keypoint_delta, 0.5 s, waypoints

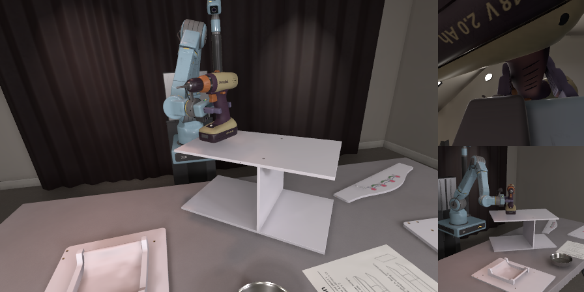R -9 148 742, 81 0 -59, 58 -18 79, 46. Base. Camera 519, -2 34 94, 100 5 0

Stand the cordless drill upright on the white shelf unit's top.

R613504493507497509495500494
